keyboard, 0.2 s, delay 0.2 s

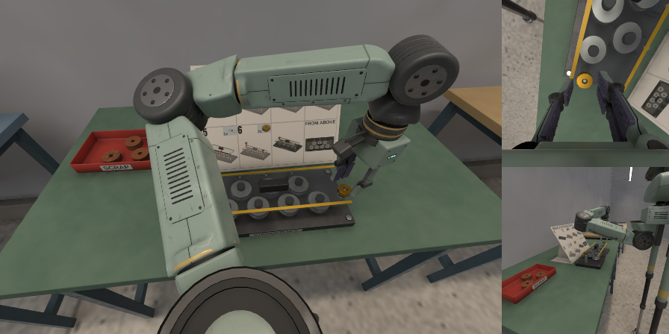R 219 367 281, 0 100 1, -37 -1 93, 40. Base. Head -7 49. Camera 495, 0 75 66, 100 0 0

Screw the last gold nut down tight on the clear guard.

> a11 r23 s1 z50
